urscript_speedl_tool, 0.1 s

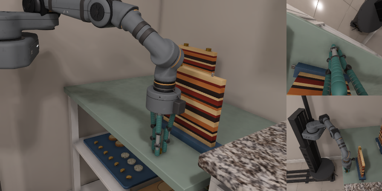R 72 427 702, -1 100 0, -97 0 -25, 23. Base. Camera 442, 2 34 94, 100 -5 0

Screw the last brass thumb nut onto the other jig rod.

speedl(in_tool([0.000, 0.000, -0.050, 0.00, 0.00, 0.00]), a=5)
rq_move(221)
set_base([0.000, 0.000, 0.00])
